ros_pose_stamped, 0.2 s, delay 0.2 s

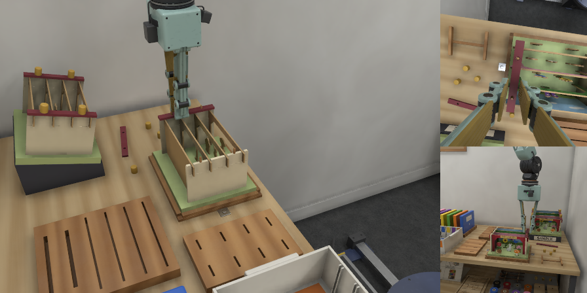R 678 -523 152, 0 0 -100, 0 100 0, 22. Base. Camera 921 273 639, -32 -74 -59, -92 40 1
pose: {position: {x: 0.6785, y: -0.5227, z: 0.1517}, orientation: {x: 0.000, y: -1.000, z: -0.002, w: 0.001}}
gripper: {position: 0.0220}
base: {forward: 0.0000, left: 0.0000, turn_left: 0.000}

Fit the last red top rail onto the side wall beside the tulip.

pose: {position: {x: 0.6821, y: -0.5271, z: 0.1771}, orientation: {x: 0.028, y: -1.000, z: -0.001, w: 0.001}}
gripper: {position: 0.0340}
base: {forward: 0.0000, left: 0.0001, turn_left: 0.000}
